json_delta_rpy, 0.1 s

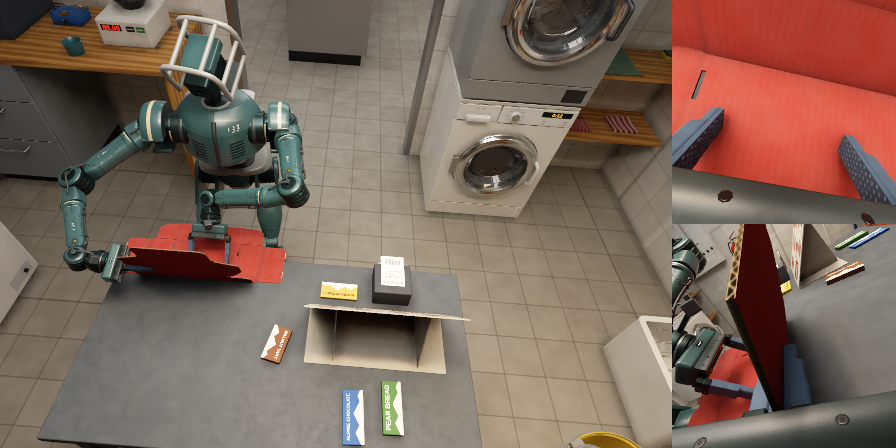R 528 -182 111, 6 98 -16, 96 -11 -26, 3. L 430 -32 18, 65 -8 -76, -12 -99 0, 110. Base. Camera 1268 309 1194, -64 7 -76, 5 100 4

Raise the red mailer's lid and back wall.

{"right": {"position": {"x": 0.5, "y": 0.0, "z": -0.4}, "rotation": {"roll": 0.0, "pitch": 0.7, "yaw": 0.0}, "grip": 0.22}}
